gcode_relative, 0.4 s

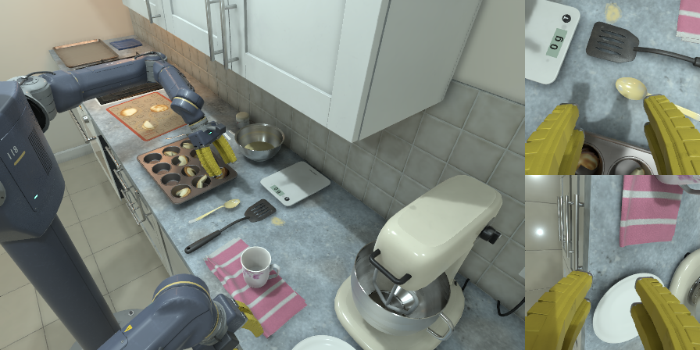R 558 -427 1033, 38 18 -91, 82 38 42, 42. L 570 144 1026, 39 -36 -85, -66 -75 1, 62. Camera 538 -737 1719, 14 76 -64, 98 -18 1

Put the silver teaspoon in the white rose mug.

T1 G91 G1 X0.0 Y0.0 Z0.0 A0.0 B0.0 C0.0 S40.3
T2 G91 G1 X-14.3 Y99.2 Z0.7 A1.3 B2.0 C6.3 S50.9
